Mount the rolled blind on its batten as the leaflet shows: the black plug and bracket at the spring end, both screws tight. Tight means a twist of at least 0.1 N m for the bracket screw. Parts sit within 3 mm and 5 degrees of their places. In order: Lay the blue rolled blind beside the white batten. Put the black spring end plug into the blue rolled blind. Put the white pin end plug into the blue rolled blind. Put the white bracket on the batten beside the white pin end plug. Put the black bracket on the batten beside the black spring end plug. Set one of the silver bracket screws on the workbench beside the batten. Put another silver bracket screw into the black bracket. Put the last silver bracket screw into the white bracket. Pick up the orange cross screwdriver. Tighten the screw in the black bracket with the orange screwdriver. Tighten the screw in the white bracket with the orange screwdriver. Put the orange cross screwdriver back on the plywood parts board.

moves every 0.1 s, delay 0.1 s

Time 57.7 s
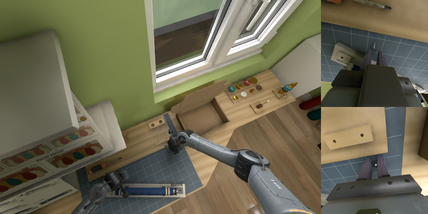C569 R518745268500600500592500539020e581637242 L442738226499600500592501540019e400632165 E500569

hold
hold
hold
hold
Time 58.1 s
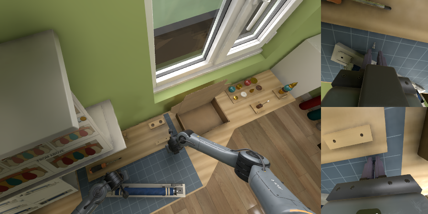C569 R518745268500600500592500539010e581637242 L442738226499600500592501540019e400632165 E500569

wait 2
R500492500 L500501500
R500482499500499500500 L499502500500501499500
R503474491502492499500 L499502500500502499500
R507471481504484499500 L499503500500502500500
